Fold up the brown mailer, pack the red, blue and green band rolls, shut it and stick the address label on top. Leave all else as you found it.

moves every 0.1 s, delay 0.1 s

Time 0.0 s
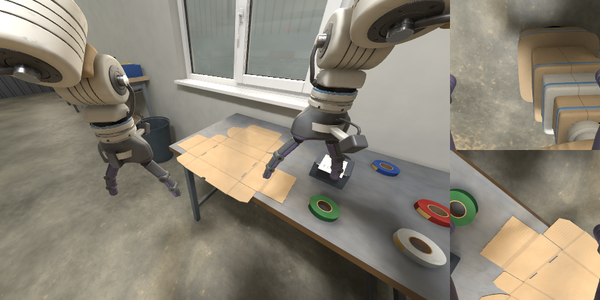C535 R546556312500600500400500502126t500426646i500574647e583483268 L457568309500600500600500498126t500575646i500426647e413489275 E501535

R500499499 L500499499
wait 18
R501496498e500501504 L500496499
R500490498e502499508 L500490498e499498505
R500483498e502494511 L501482498e498494508
R500476498e500489510 L501476499e499489508
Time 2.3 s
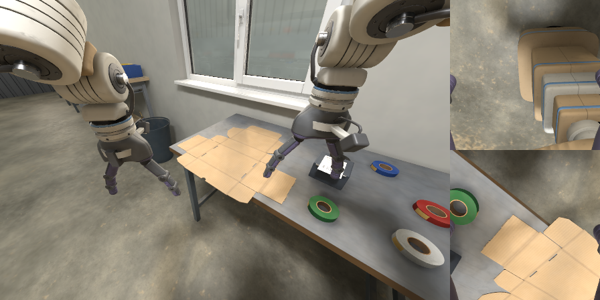C535 R546556312500600500400500502126t500426646i500574647e584484271 L457567310500600500600500498126t500575646i500426647e413490277 E501535

R500470499e497484507 L500471499e501484505
R500472499e496482504 L500472499e502483504
R500477499e497481502 L500476498e501484505
R500477499e497479500 L500477499e501484505
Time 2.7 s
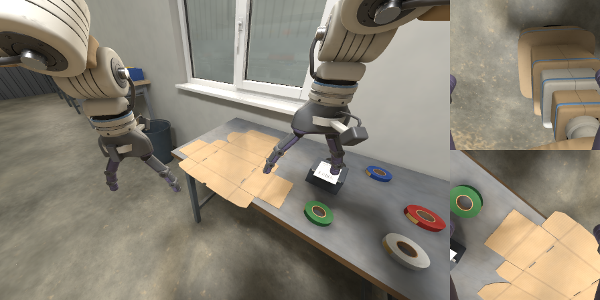C535 R546554314500600500400500502126t500426646i500574647e583486274 L457566311500600500600500498126t500575646i500426647e413493280 E501535

R500478499e497479500 L500478499e502484504
R501476499e497478500 L501476499e503481502
R501477499e498479500 L501476499e503479501
R500479498e498479501 L501478499e502479501
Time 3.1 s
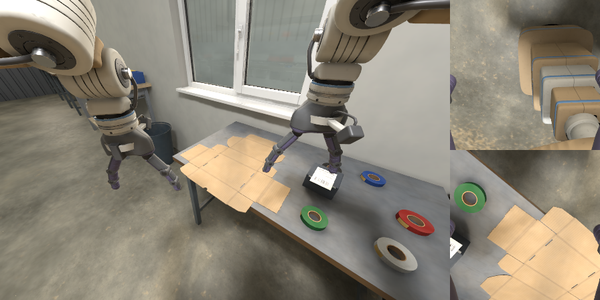C535 R546554315500600500400500502126t500426646i500574647e583487275 L457566313500600500600500498126t500575646i500426647e413494282 E501535

R500485498e501483503 L500485499e500483502
R500491499e500490503 L500492499e500490502
hold
hold
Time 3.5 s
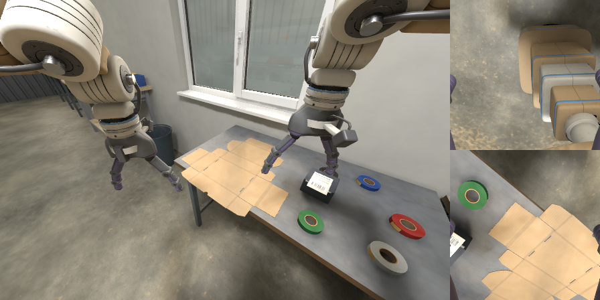C535 R546557316500600500400500502126t500426646i500574647e583488276 L457569314500600500600500498126t500575646i500426647e413496283 E501535

hold
hold
R509522502506499502500t500503500i500497500e528510504 L497505497499485497500t500497500i500504500e492500497
R517546506512499505500t500512500i500488500 L494513496497470493500t500488500i500512500e482500492
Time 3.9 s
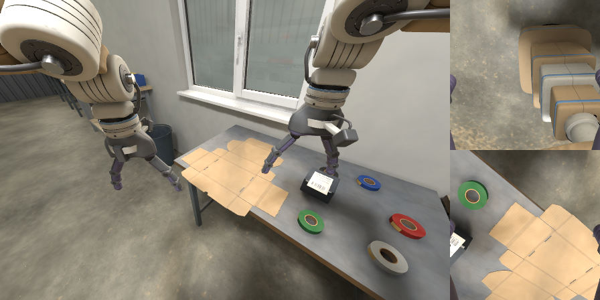C535 R547559317500600503400500501126t500426646i500573647e587489276 L457569313501600499600499505126t500574646i500427647e412495282 E501535

R521558508516499508500t500512500 L494517496496462492500t500488500i500512500e476506493
R521556508516499508500t500510499i500490499 L496516496496462492500t500490500i500511500e474514498
R520556507516498508500t500507500i500490500 L496516496496462491500t500493500i500511500e472521501
R520557506516498507500t500505500i500489500 L496516497496461491500t500495500i500511500e472523501
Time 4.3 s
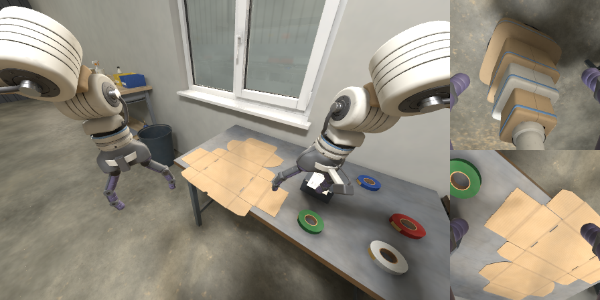C535 R555583321489597524401489498101t500441646i500558647e608503279 L455576312514599498582489556100t500560646i500442647e401500280 E501535

R520557506516499507500t500505500i500488500 L497516498496461491500t500495500i500511500e474524500
R520554506515499507500t500506500i500489499 L499516499496461491500t500494499i500511498e476522498
R514534503510499504500t500507500i500489494 L500515499496462491500t500493500i500511494
R507513500505500502500t500508500i500488489 L500515500495462492500t500492500i500512488
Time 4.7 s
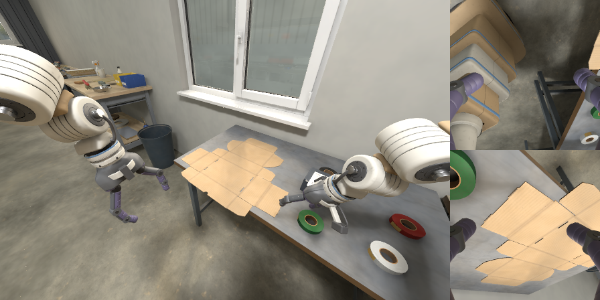C535 R562604324480589541402481494079t500448646i500544645e622520279 L454584312526596504539486591078t500552646i500457645e390509279 E501535

R501501499t500508499i500487486 L499515502495462492500t500492499i500512486
Rt500508496i500489490 L499514504496462491500t500492496i500511490
Rt500508492i500497494 L500514505496462491500t500492492i500504495
Rt500509490i500498498 L501513506496462492500t500491489i500503498
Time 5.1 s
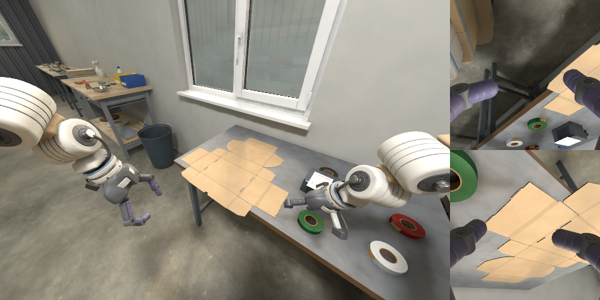C535 R562604324480589542402481494054t500459642i500530631e623521278 L455590314534593514484491598054t500541642i500470631e384517278 E501535

Rt500512488i500498499 L500513507496462492500t500488488
Rt500509493i500499500 L500513509496462492500t500491493
Rt500504502i500492498 L499513510496462491500t500496502i500508498
Rt500494505i500499500 L498513511496462491500t500507505i500501500
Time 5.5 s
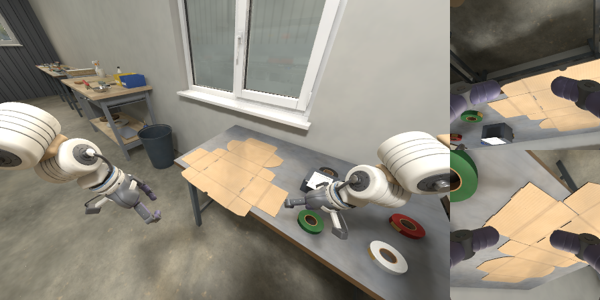C535 R562604324480589542402481494042t500470632i500529631e623521278 L455595318533591525441500581041t500530632i500472630e383521279 E501535

Rt500498498 L497513511496462492500t500502499
Rt500502494 L497512512496462492500t500498495i500497501e509503510
Rt500504495 L496512513496462492500t500495495e511502511
Rt500503498 L494512512497464492500e511504511
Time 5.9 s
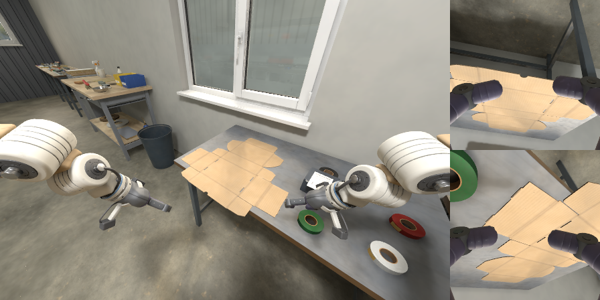C535 R562604324480589542402481494041t500469631i500527631e623521278 L453601324527589537408513538041t500531631i500473630e384524282 E501535

L496507507498477495500t500496498i500506498
Lt500499500i500499500
hold
Li500497501
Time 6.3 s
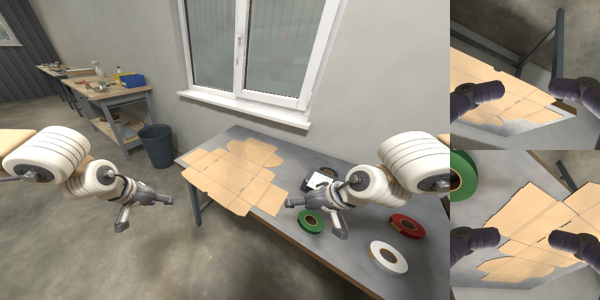C535 R562604324480589542402481494040t500471630i500528631e623521278 L452604327522589541402519511038t500528630i500473630e387525285 E501535

hold
hold
R499498499 L499498499
R499497499 L499497498
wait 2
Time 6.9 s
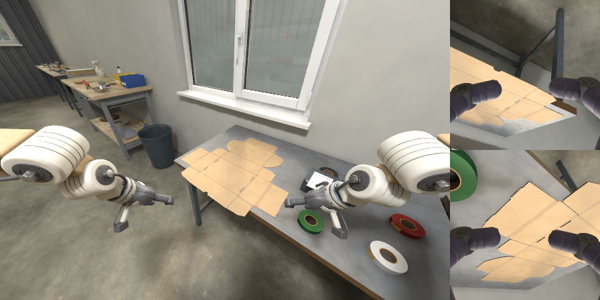C535 R562604324480589542402481494040t500471630i500528631e623521278 L452604327522589541402519512039t500529630i500472630e387525284 E501535

hold
B501502498
B504507493
B508516486
B512525477
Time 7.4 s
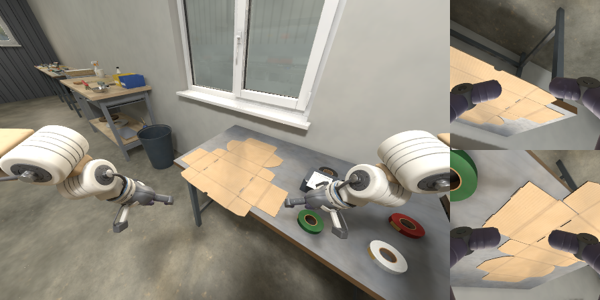C535 R562604324480588542402481494040t500471630i500528631e622521279 L451603327522589541402519512039t500529630i500472630e387525285 E501535

B516533470
B520540463
B524546457
B528552450
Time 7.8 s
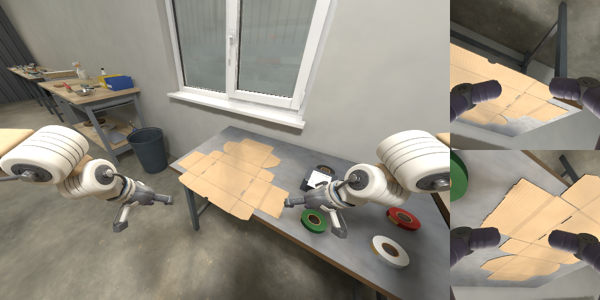C535 R562604324480589542402481494040t500471630i500528631e621521278 L451604327522589541402519512039t500529630i500472630e385525288 E501535

B531557446
B532560444
B534563442
B535564440
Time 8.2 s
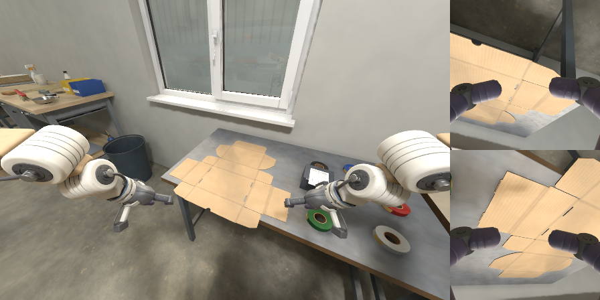C535 R562604324480589542402481494040t500471630i500528631e620521278 L452604327522589541402519512039t500529630i500472630e385525289 E501535

B534563440
B534563439
B533561442
B531558446
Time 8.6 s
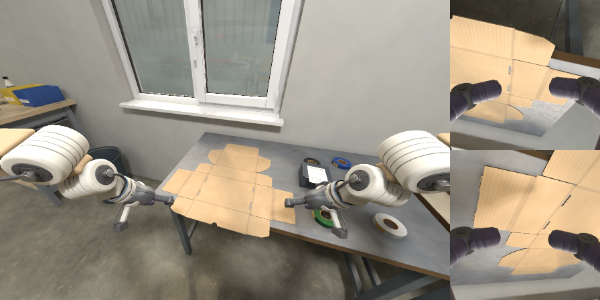C535 R562604324480589542402481494040t500471630i500528631e621521278 L452604327522589541402519512039t500529630i500472630e385525288 E501535

B528554450
B526549454
B523543460
B519536467
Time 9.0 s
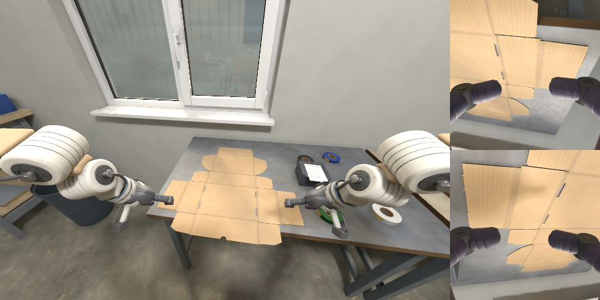C535 R562604324480589542402481494040t500471630i500528631e622521278 L452604327522589541402519512039t500529630i500472630e386525287 E501535

B514528474
B509519482
B505510490
hold
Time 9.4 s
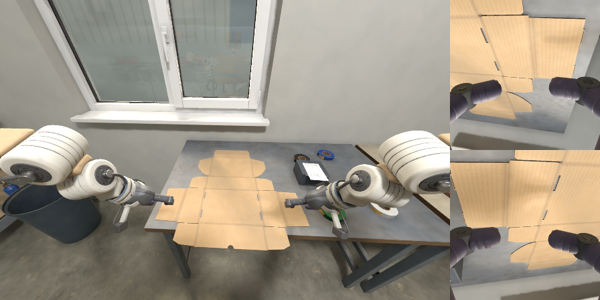C535 R562604324480589542402481494040t500471630i500528631e624521278 L452604326522589541403519512039t500529630i500472630e388525284 E501535

hold
L501499499
hold
R499499499
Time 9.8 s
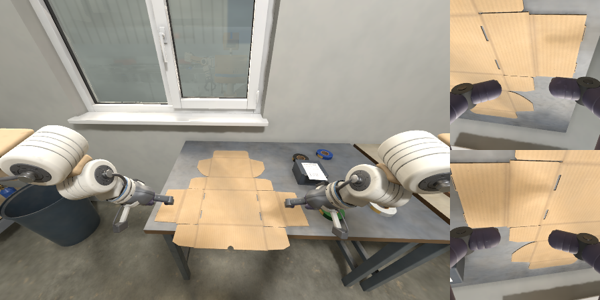C535 R562604324480589542402481494040t500471630i500528631e623521278 L452604326522589541402519512039t500529630i500472630e387525284 E501535

hold
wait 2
E499508
E498530
E496556
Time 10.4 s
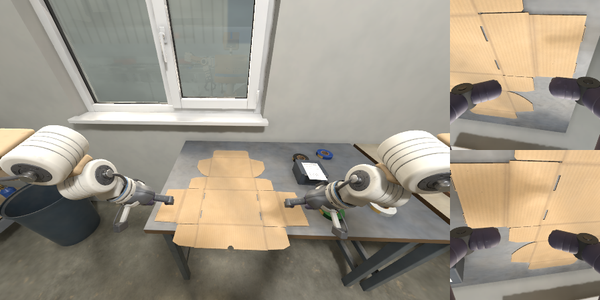C536 R562604324480589542402481494040t500471630i500528631e623520279 L451603327522589541402519511039t500529630i500472630e387525284 E501535

E495570
E495561
hold
hold
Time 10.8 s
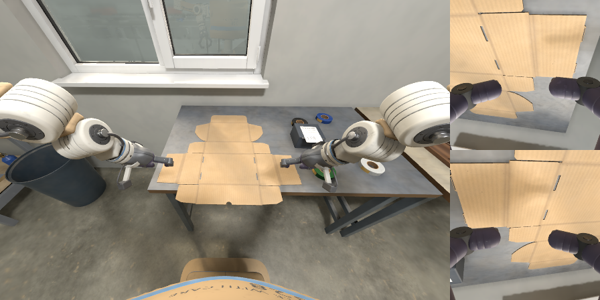C550 R560599328479589542402481492040t500471630i500528631e622515284 L450599328521589541402519510039t500529630i500472630e386520285 E500550

hold
hold
hold
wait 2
R501509523 L501509523
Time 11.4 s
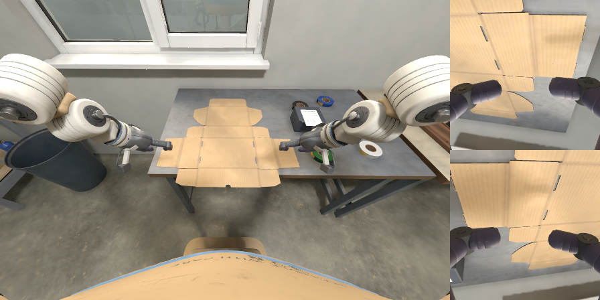C552 R559598329479589541402481491040t500471630i500528631e622515285 L449598329521589541402519509039t500529630i500472630e386519285 E500552

R502520548 L502520548
R503526561 L502526561501500500500
R503525562e476519523 L502526562e525520522
R502524558e471518523 L502524559e530517523
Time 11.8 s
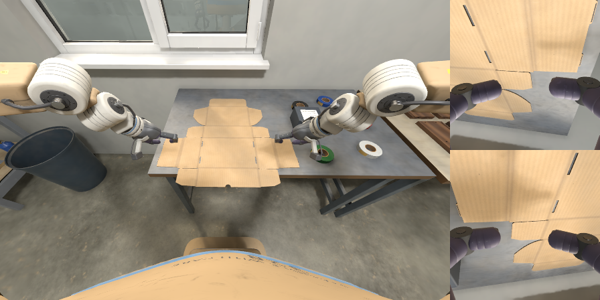C552 R560607348479589541402481492040t500471630i500528631e615523292 L450606347521589541402519509039t500529630i500472630e393527292 E500552

R502524560e465522525 L502525561e537519523
R503525560e460526525 L501525561503500500500
R502523557 L501523558
R501514536 L501513536
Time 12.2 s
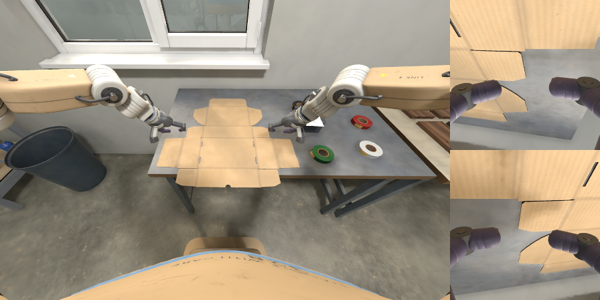C552 R561617373479589540402481492040t500471630i500528631e599532302 L450617373521588542402519510039t500529630i500472630e410535301 E500552

R500503512 L501503512
hold
hold
hold
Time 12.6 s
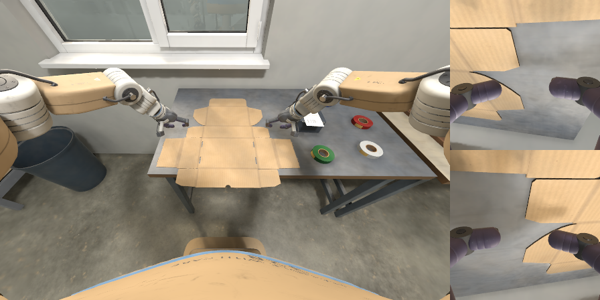C552 R561620379479589541402481491040t500471630i500528631e597534303 L451619379521588543402519510039t500529630i500472630e412537302 E500552

hold
L500500499
L500500499
hold
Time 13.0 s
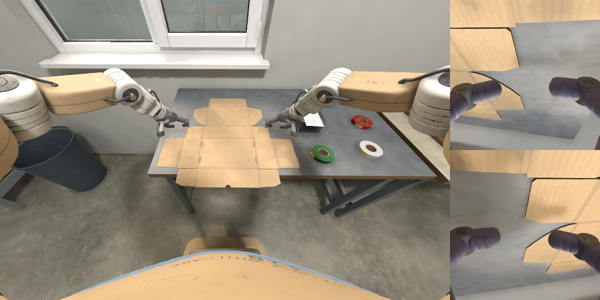C552 R561620379479589541402481491040t500471630i500528631e597534302 L451620379521588543402518510039t500529630i500472630e413537302 E500552

hold
hold
R502515497 L502515498
R504530496500500499500 L503530497501500500500
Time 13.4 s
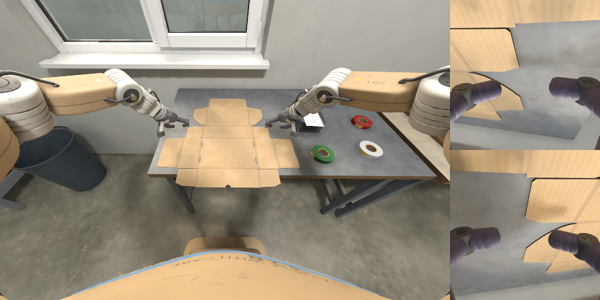C552 R561622379479589542402481491040t500471630i500528631e597535303 L451622379521588543402518510039t500529630i500472630e414539303 E500552

R503531495 L503530496
R501519495 L501518495
R500508492 L500507492
R500501488 L500502488
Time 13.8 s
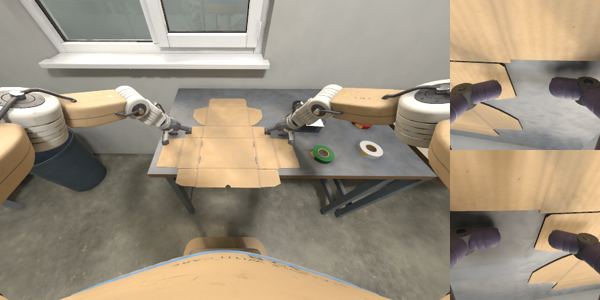C552 R562631377480589541402482491040t500471630i500528631e596541303 L452631378521587544402518510039t500529630i500472630e415544302 E500552

R500498478496501500500 L499499478496500500500
R500498469492500500500 L499498468491500500500
R500499466490500500500 L499498466489500500500
R500499467490500500500 L500499467488500500500
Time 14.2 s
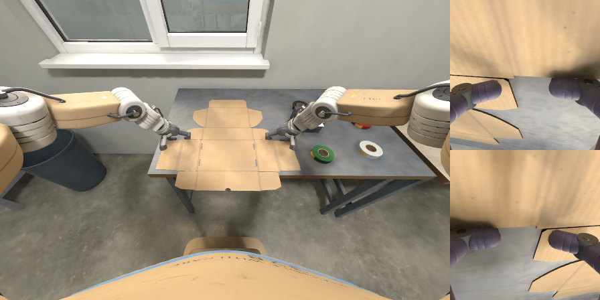C552 R562632366480592534402481493039t500471630i500528631e601539301 L452632367521591536402519508039t500528630i500472630e409543301 E500552

R500499471490500500500e501493500 L500499471488500500500e502494501
R500499475491500501500 L500499475490500500500e503494502
R500499481493500500500 L500499481492500500500
R499496485496498500500t500497500i500503500 L501496486495501500500t500505500i500495501
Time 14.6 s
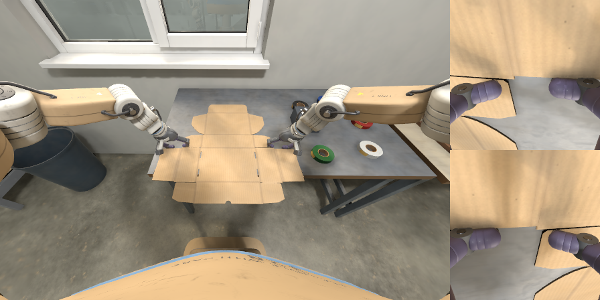C552 R562632357480595524402480496039t500472630i500528631e603536300 L452632357521595524402520506039t500528630i500472630e408540301 E500552

R493482483501488497500 L507483489498507502500t500510509i500487514
R488468476506477494500 L514470490500513503500t500529516i500474516
R482468463508471493500 L522465491501517504500t500523514
R478479453508471493500 L528469491501517505500t500514506
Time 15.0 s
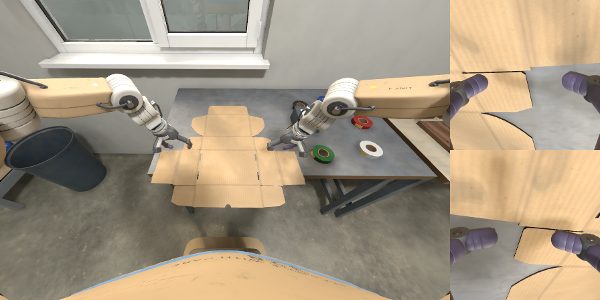C552 R558622346480595523406488469045t500469630i500530631e607528298 L457623353520596519403517520087t500553645i500449646e410533301 E500552

R476486447508470493500e502482496 L533474492501517505500t500502501
R476488447508470493500 L536479493500517504500i500499500
R476488447508470493500 L536482494500517504500
R475489447508470493500 L538484494501517504500
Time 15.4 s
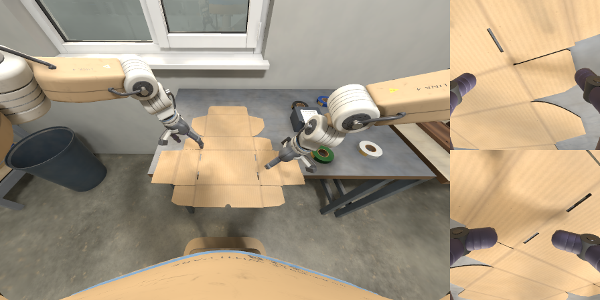C552 R548618325479594527427503432045t500469630i500530631e607521297 L471614350518597514410510543093t500555646i500446647e422527304 E500552

R476492450508471493500 L537488494502517504500
R473495452508470493500e466490511 L538493495502517504500
R470501456508470493500 L537501496501517505500e547499499
R467507460508470492500 L536509497501517505500
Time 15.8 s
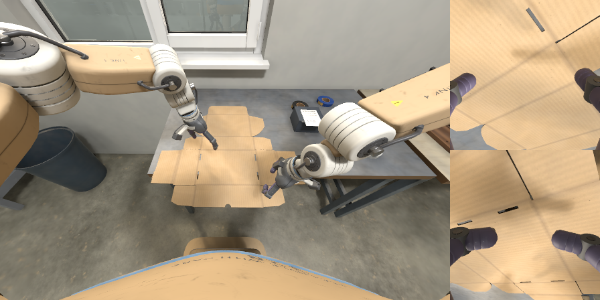C552 R537616306477593529462519409045t500469630i500530631e593517301 L487611349515598512423504564093t500555646i500445647e438524305 E500552

R464512464508470492500 L534516498501517504500
R466513469508473493500 L529520498502516503500
R478509480505483496500 L518513499502510502500
R491503491 L506504499501504501500
